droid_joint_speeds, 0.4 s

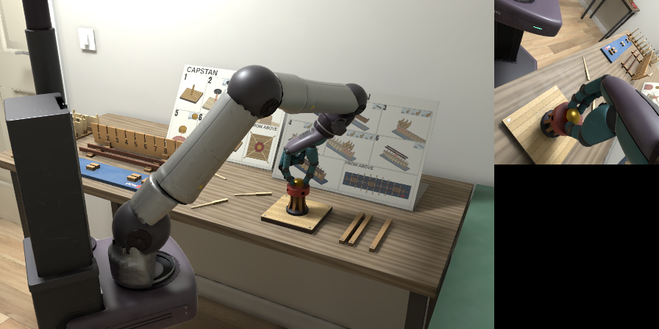R joints 19 40 42 73 3 98 -127, 487 102 904, 0 0 -100, -84 54 0, 19, tips 15 30 124, 25 63 125, 6 64 124, -10 40 63, -21 39 57. Torso joints 516. Base. Camera -116 -873 1439, 39 83 -40, 90 -43 -1

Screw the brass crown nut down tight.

[0.37, -0.59, -0.19, 0.75, 0.77, -1.16, 1.07, 0.96, 0.000, 0.000, 0.000, -0.002, -0.003, 0.000, 0.000, 0.000, 0.000, 0.000, 0.000, -0.007, -0.001, 0.000, -0.005, 0.000, 0.000, 0.000, 0.000]
